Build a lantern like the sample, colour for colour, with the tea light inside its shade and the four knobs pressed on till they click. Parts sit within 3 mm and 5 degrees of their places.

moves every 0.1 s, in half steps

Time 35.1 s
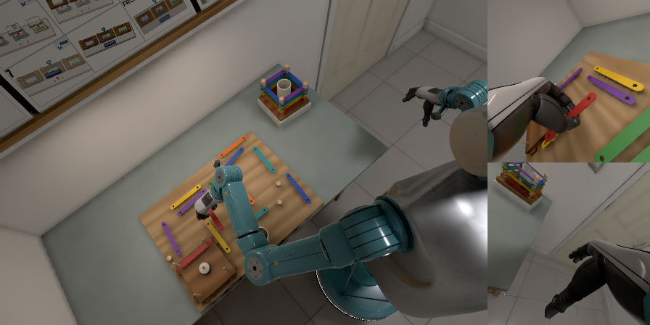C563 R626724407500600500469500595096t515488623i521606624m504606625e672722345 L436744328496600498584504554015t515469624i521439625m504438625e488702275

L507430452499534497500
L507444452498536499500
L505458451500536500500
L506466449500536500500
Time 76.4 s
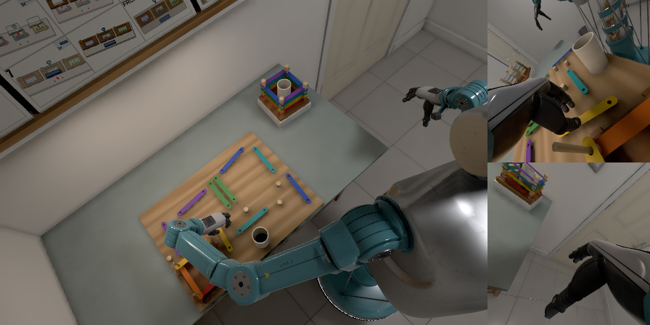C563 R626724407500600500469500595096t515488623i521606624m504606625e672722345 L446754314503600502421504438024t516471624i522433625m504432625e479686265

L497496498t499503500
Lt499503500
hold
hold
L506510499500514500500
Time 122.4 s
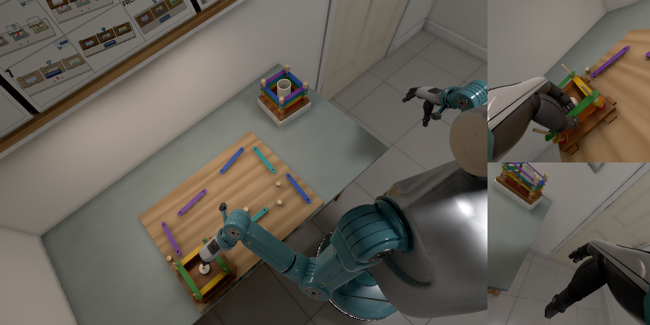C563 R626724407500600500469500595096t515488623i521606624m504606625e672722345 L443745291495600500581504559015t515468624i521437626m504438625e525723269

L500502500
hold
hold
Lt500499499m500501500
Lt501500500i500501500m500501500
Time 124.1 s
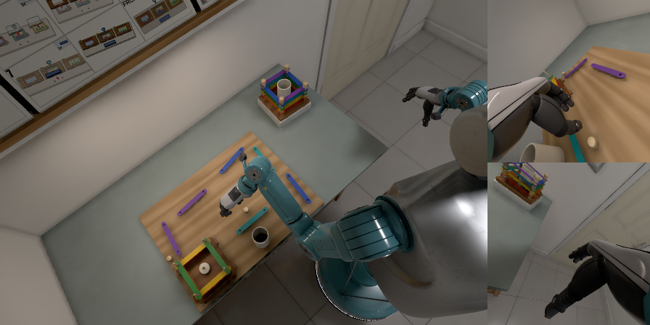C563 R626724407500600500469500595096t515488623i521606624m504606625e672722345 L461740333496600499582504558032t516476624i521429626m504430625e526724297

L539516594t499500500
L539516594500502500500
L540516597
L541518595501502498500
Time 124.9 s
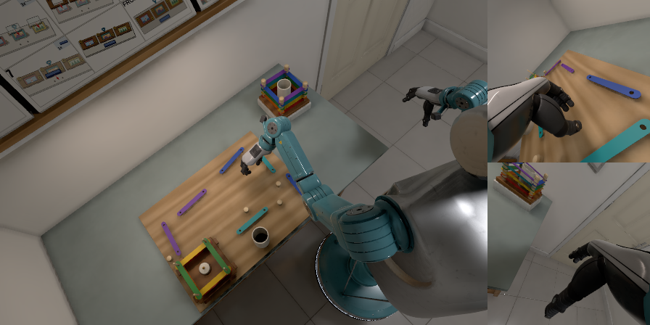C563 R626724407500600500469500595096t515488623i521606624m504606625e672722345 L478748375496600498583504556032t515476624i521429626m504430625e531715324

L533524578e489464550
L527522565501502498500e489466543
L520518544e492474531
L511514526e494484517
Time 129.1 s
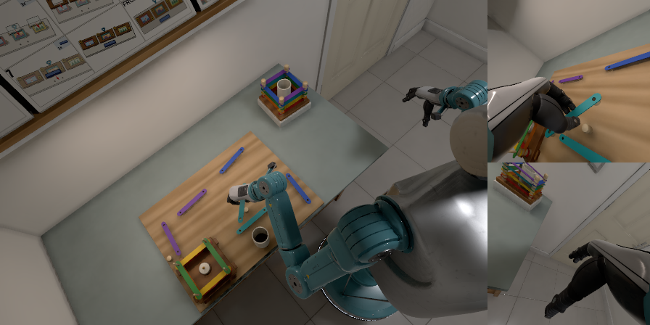C563 R626724407500600500469500595096t515488623i521606624m504606625e672722345 L467740333496600500600503491015t515469624i521440626m504437625e516720270

L461472401500534500500
L463474402500536500500
L464474401500536500500
L462476400498534499500
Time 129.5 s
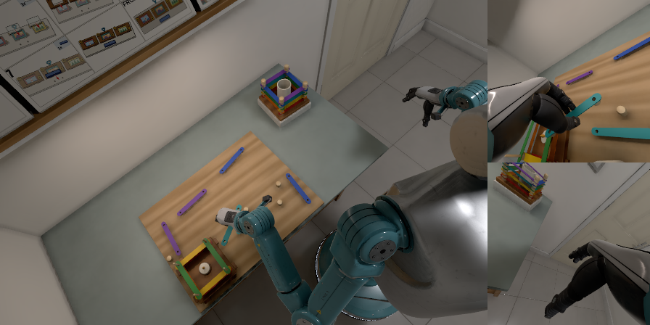C563 R626724407500600500469500595096t515488623i521606624m504606625e672722345 L459734312497600501594503465015t515469624i521440626m504437625e518710245

L462476400498534499500
L462476400500536500500
L462476400500536500500
L462478400500536500500e518444450
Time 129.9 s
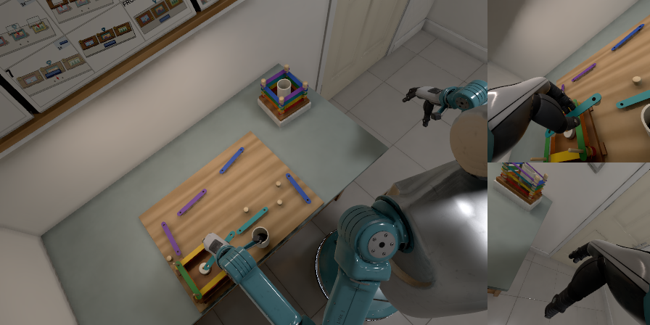C563 R626724407500600500469500595096t515488623i521606624m504606625e672722345 L450729290497600501581503441015t515469624i521440626m504437625e522695227

L463480402500534500500e515470474
L468484413500530500500e506494494
L473490428500528500500e497500501
L480496449500520500500
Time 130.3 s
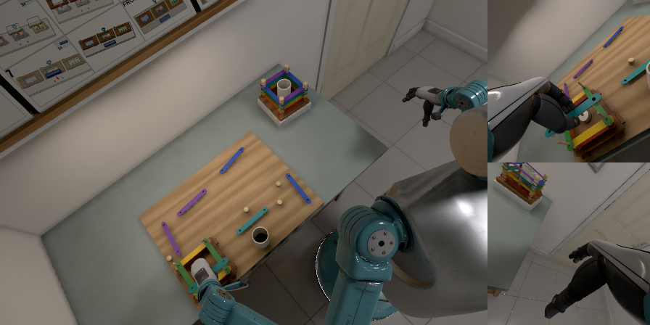C563 R626724407500600500469500595096t515488623i521606624m504606625e672722345 L444726273498600503566504425015t515469624i521440626m504437625e524691224

L489500469499512502500
L495502485
hold
hold
hold
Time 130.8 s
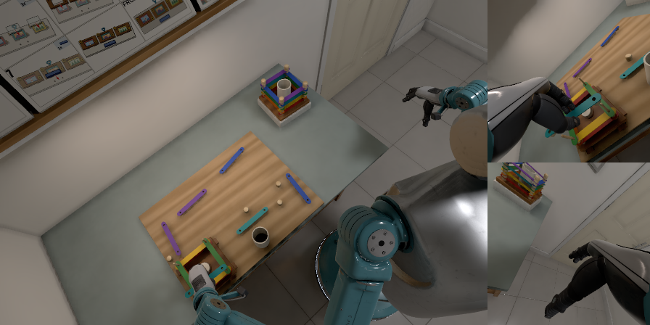C563 R626724407500600500469500595096t515488623i521606624m504606625e672722345 L443726270497600502564504423015t515469624i521440626m504437625e523690224

hold
L502514501502494497500
L503524499503490495500
L501524498502492497500
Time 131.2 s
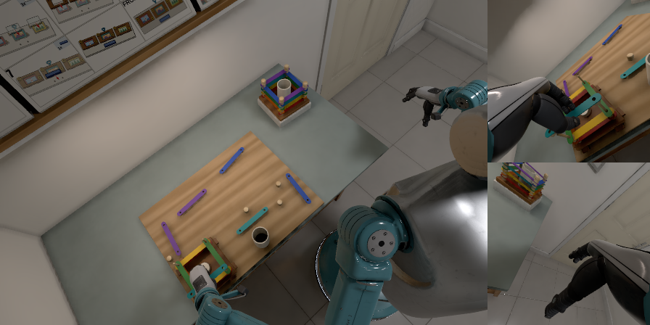C563 R626724407500600500469500595096t515488623i521606624m504606625e672722345 L443729270499600504567503426015t515469624i521440626m504437625e524692224

L500518500
L500516500
L500516500
L500512500
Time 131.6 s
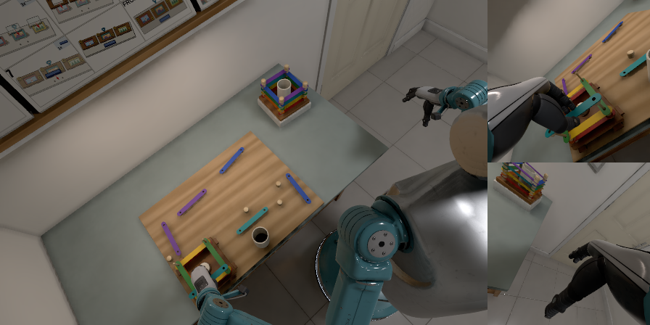C563 R626724407500600500469500595096t515488623i521606624m504606625e672722345 L443733270499600504568503426015t515469624i521440626m504437625e525693225

hold
hold
hold
L501510498
L501524498499498502500
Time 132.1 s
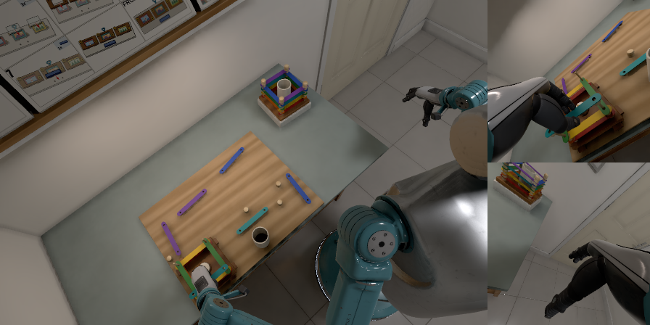C563 R626724407500600500469500595096t515488623i521606624m504606625e672722345 L443734270499600504568503426015t515469624i521440626m504437625e525694226

L500536500
L500540500
L500530500
L500518500
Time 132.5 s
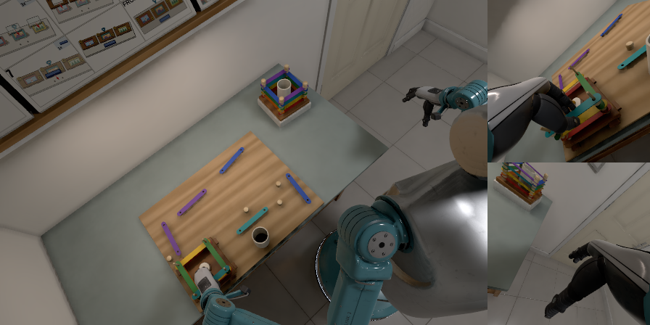C563 R626724407500600500469500595096t515488623i521606624m504606625e672722345 L443741270499600503568503427015t515469624i521440626m504437625e526696227

L500508500
hold
hold
hold
Lt501498500i500502500
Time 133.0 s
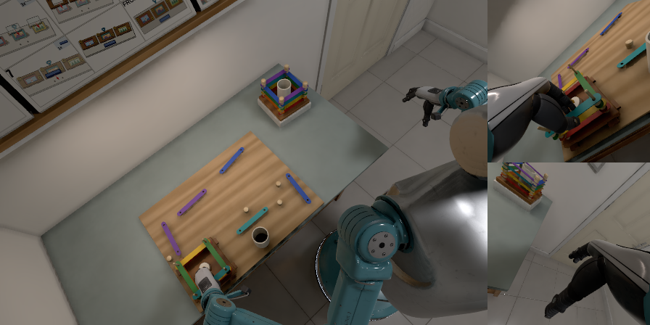C563 R626724407500600500469500595096t515488623i521606624m504606625e672722345 L443742270499600503568503427015t515469624i521440626m504437625e526697227

Lt499500500i500501500
L500486500t500501500i500499500m500499500
L502468504t500502500i500498500m500498500
L509448515t500502500i500497500m500497500
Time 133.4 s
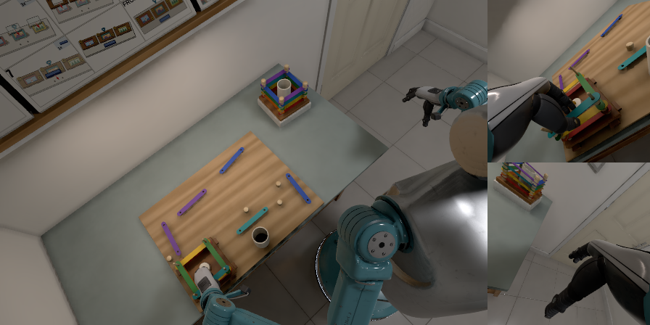C563 R626724407500600500469500595096t515488623i521606624m504606625e672722345 L443739270498600504568504427018t515470625i521438626m504436625e526696227

L520436532500502500500t500503500i500496500m500496500
L534446558i500495499m500498500
L546468580500504500500t501501500i500497499
L554492590
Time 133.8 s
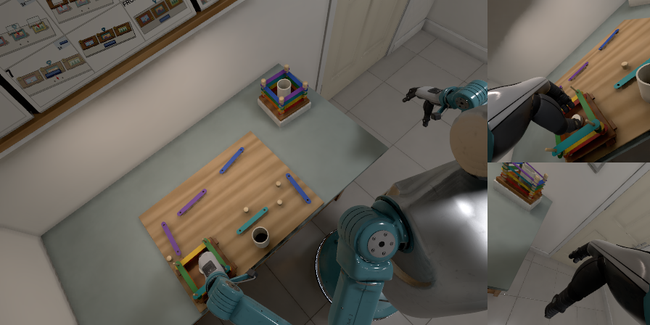C563 R626724407500600500469500595096t515488623i521606624m504606625e672722345 L450728281498600503567503426025t515473625i521434625m504433625e526694225

L555506592502504501500
L553518591503504499500
L554526590501504498500
L552532589500504500500
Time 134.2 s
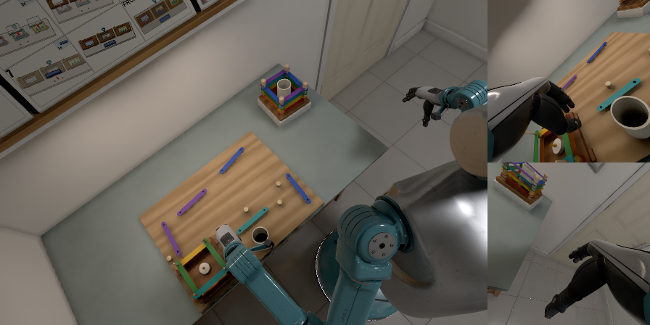C563 R626724407500600500469500595096t515488623i521606624m504606625e672722345 L462732301498600503565504424025t515473625i521433625m504433625e526700230

L551538587500504500500
L550544585500504500500
L546550577502504501500
L531560551
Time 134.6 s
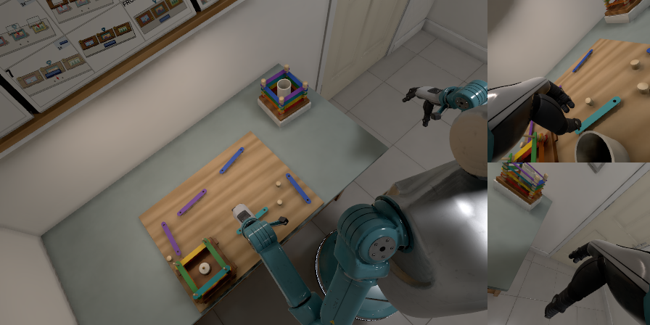C563 R626724407500600500469500595096t515488623i521606624m504606625e672722345 L472741319498600503563504422025t515473625i521433625m504433625e527709239

L515568524
L506558506
L500538500
L498518499
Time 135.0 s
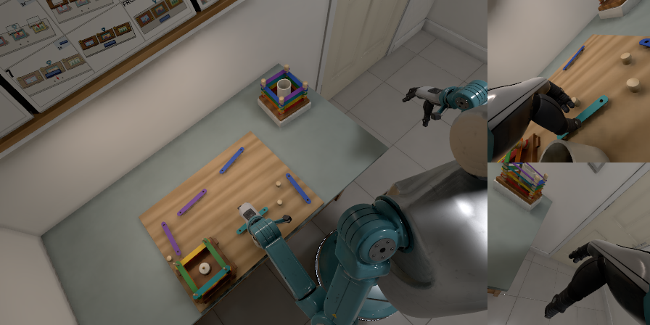C563 R626724407500600500469500595096t515488623i521606624m504606625e672722345 L474753322498600504563504422025t515473625i521433625m504433625e531712242

L500506500
hold
hold
hold
L501516498498500499500
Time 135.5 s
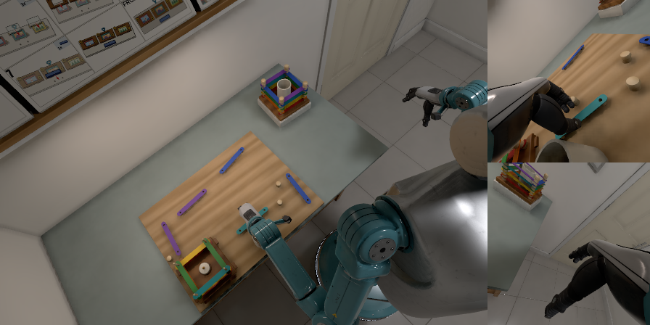C563 R626724407500600500469500595096t515488623i521606624m504606625e672722345 L474754322498600504563504422025t515473625i521433625m504433625e531712242

L502530497
L501528498
L501518498499500502500
hold
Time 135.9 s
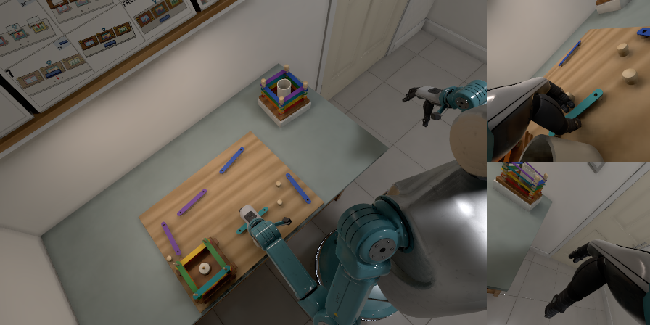C563 R626724407500600500469500595096t515488623i521606624m504606625e672722345 L475759322498600503563504422025t515473625i521433625m504433625e532713243

L500502500
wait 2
Lt500494500i500504500m500505500
hold
Lt500494500i500505500m500505500
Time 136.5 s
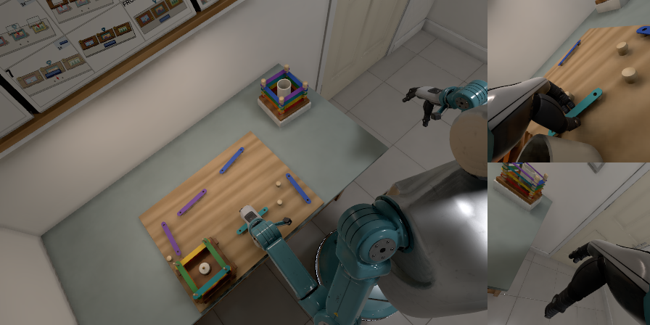C563 R626724407500600500469500595096t515488623i521606624m504606625e672722345 L475759322497600503563504422018t515469625i521436625m504437625e533713243

Li500505500m500504500
Lt500497499i500501500m500501500
Lt500495498i500501499
Lm500500499
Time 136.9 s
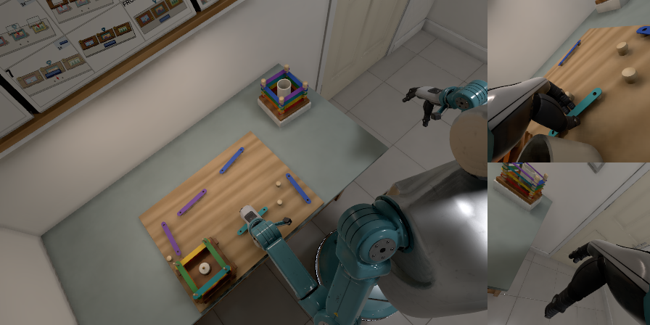C563 R626724407500600500469500595096t515488623i521606624m504606625e672722345 L475759322497600503563504422015t516468625i521437626m504438626e532713243

Lt500496499m500501499
Lt500497499
hold
hold
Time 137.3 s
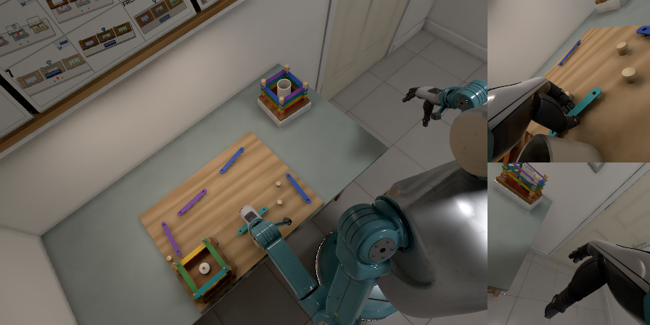C563 R626724407500600500469500595096t515488623i521606624m504606625e672722345 L475759322497600503563504422015t516467624i521437625m504437625e532713243

L500484500
L500466500
L498444499e486494496
L493426496e475490494
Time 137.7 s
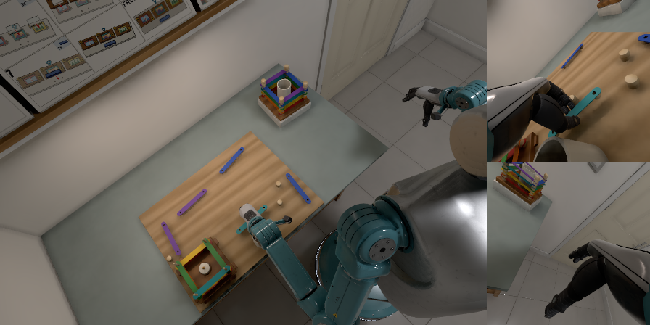C563 R626724407500600500469500595096t515488623i521606624m504606625e672722345 L475752322497600503563504422015t516467624i521437625m504437625e531712242

L472418484e458480487
L449420472e446470484
L433430464e444466483
L424440456e446464484
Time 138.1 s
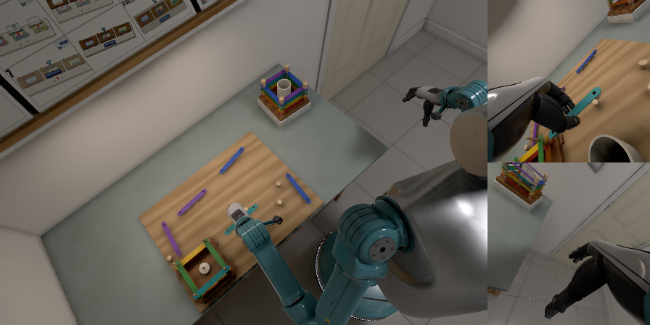C563 R626723407500600500469500595096t515488623i521606624m504606625e672722345 L465735316497600503563504422015t516467624i521437625m504437625e521706239

L419448452
L416454453
L413462451500500500500
L411468450
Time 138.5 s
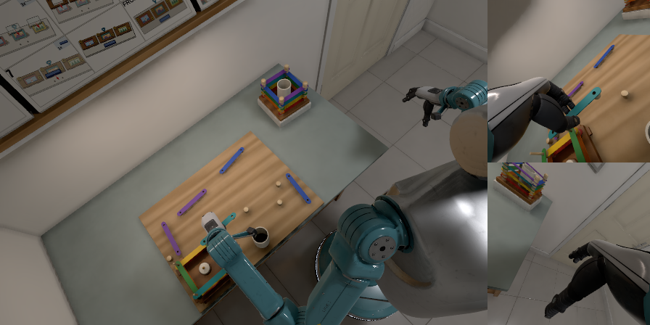C563 R626724407500600500469500595096t515488623i521606624m504606625e672722345 L447725306498600503562503422015t516467624i521437625m504437625e510699237

L409474449
L411482450
L421498453
L434512462
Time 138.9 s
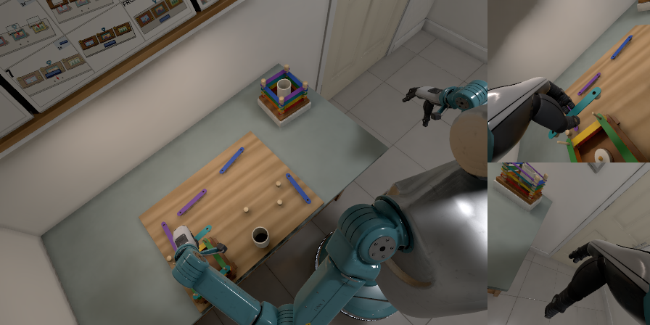C563 R626724407500600500469500595096t515488623i521606624m504606625e672722345 L428722295498600503562504422015t516467624i521437625m504437625e501693238

L459522476
L482524488
L495516497
hold
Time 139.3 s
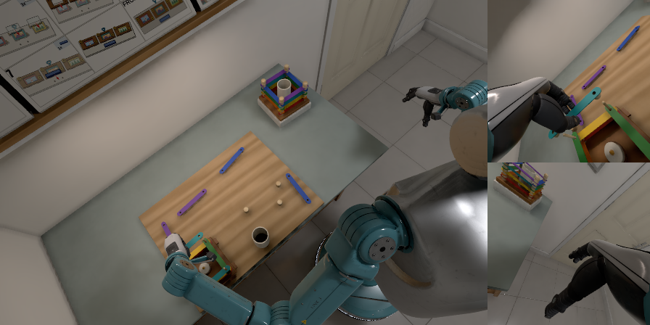C563 R626724407500600500469500595096t515488623i521606624m504606625e672722345 L423726292498600503562504422015t516467624i521437625m504437625e499693240

hold
hold
hold
L501512498500504500500
L502524497500510500500
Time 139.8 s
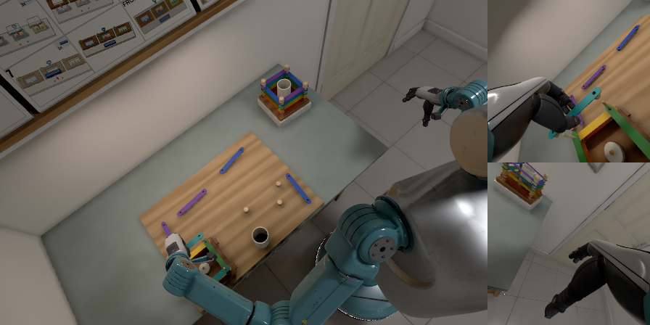C563 R626724407500600500469500595096t515488623i521606624m504606625e672722345 L423727292498600503562504421015t516467624i521437625m504437625e500693240

L502524497
L501518498
L502516501
L500516500
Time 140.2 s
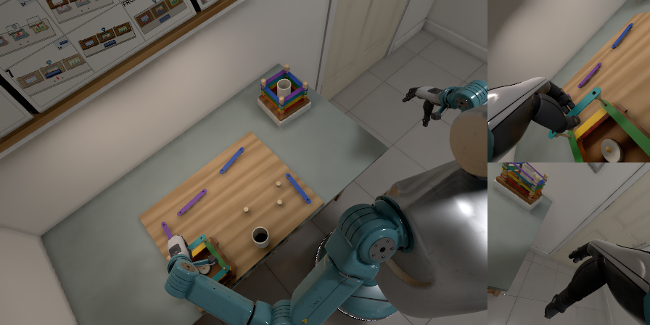C563 R626724407500600500469500595096t515488623i521606624m504606625e672722345 L423731292498600503559504419015t516467624i521437625m504437625e500694240

L500512500
hold
L500500500
hold
L500502500
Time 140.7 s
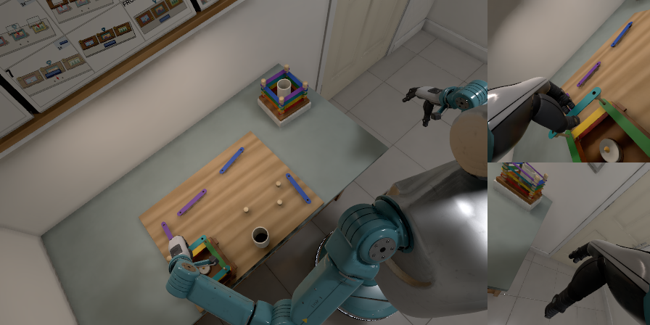C563 R626724407500600500469500595096t515488623i521606624m504606625e672722345 L423733292498600503559504419015t516467624i521437625m504437625e501695240

L501512498
L499524497
L498536499
L500540500
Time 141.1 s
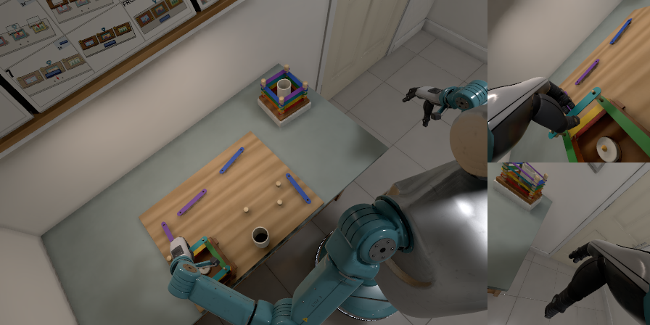C563 R626724407500600500469500595096t515488623i521606624m504606625e672722345 L423738291498600503559504419015t516467624i521437625m504437625e501696241

L500532500
L500518500
L500508500
hold
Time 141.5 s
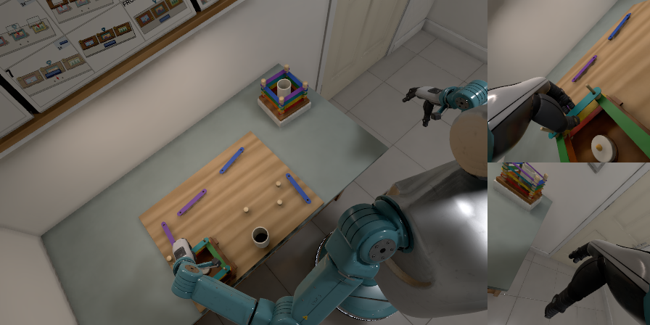C563 R626724407500600500469500595096t515488623i521606624m504606625e672722345 L423742291498600503559504419015t516467624i521437625m504437625e502698242

hold
hold
L500500500t500499500i500501500
Lt500501500i500501500m500501500
L502486501i500499500m500499500
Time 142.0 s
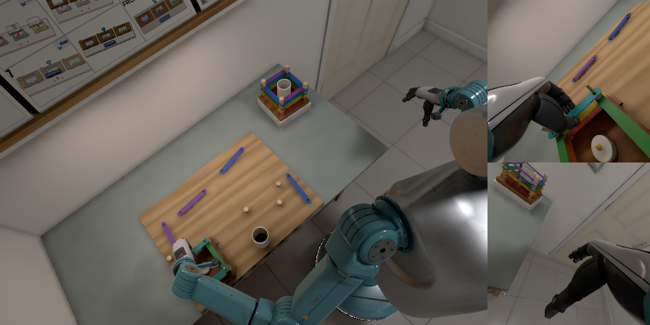C563 R626724407500600500469500595096t515488623i521606624m504606625e672722345 L423742291498600503559504419016t515469624i521437625m504438625e502698242

L503466502500502500500t500501500i500498500m500498500
L512440508500508500500t500502500i500497500m500497500
L528426516500514500500t500503500i500497500m500496500
L551434528500524500500t500507500i500494500m500494500
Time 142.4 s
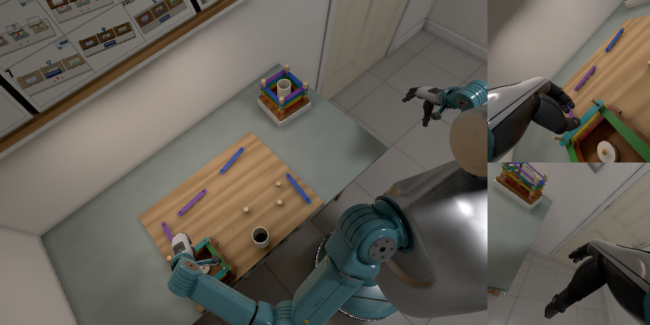C563 R626724407500600500469500595096t515488623i521606624m504606625e672722345 L427729294498600503553504415023t515471624i521433625m504434625e501695240

L570450538498532499500i500496500
L578470545499538497500
L581486548501540498500t500502500
L582500546501538498500
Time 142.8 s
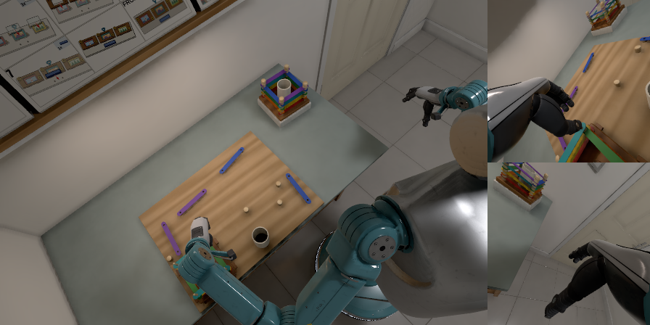C563 R626724407500600500469500595096t515488623i521606624m504606625e672722345 L444723303498600503527504404031t515476624i521430625m504430625e503694237

L582508546501538498500
L581512548501540498500
L581516548501540498500
L581518545499538497500
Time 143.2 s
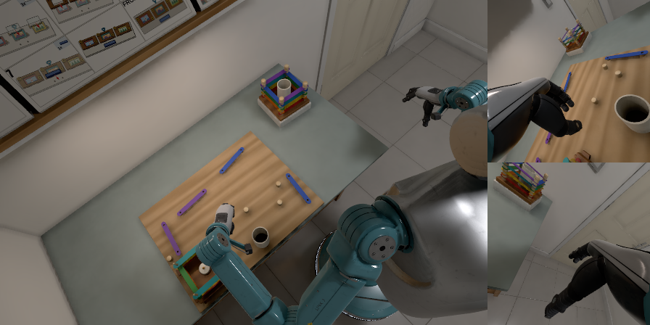C563 R626724407500600500469500595096t515488623i521606624m504606625e672722345 L462726314500600503499503400032t515476624i521430625m504430625e505695237

L581522545499538497500
L579524547500538500500
L579526547502538501500
L582528546501538498500
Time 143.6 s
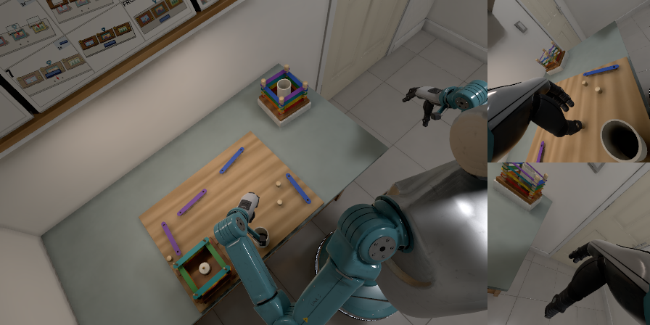C563 R626724407500600500469500595096t515488623i521606624m504606625e672722345 L480732323500600503470503405032t515476624i521430625m504430625e504697239

L582530546501540498500
L579532547501540498500
L579534547501538498500
L579536547500538500500
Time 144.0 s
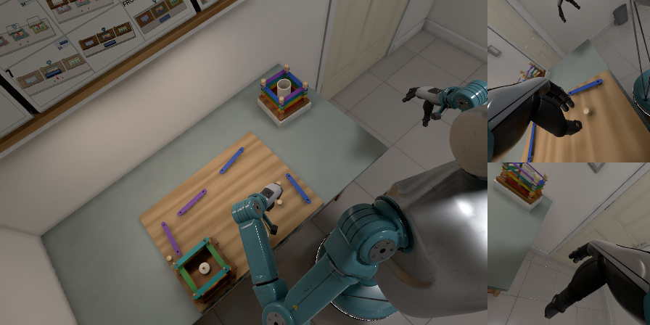C563 R626724407500600500469500595096t515488623i521606624m504606625e672722345 L497739333502600502444503417032t515476624i521430625m504430625e500698245

L579538547500538500500
L581540545501538498500
L579540544501536498500
L571540541501532498500
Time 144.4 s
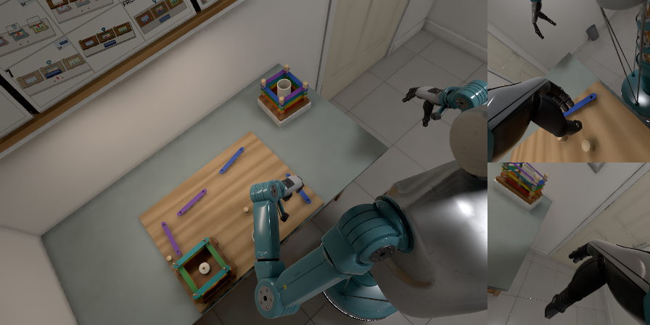C563 R626724407500600500469500595096t515488623i521606624m504606625e672722345 L514748343502600502423503436032t515476624i521430625m504430625e495702257

L560536536501528498500
L543530525501520498500
L525522514502512501500
L511512505500506500500
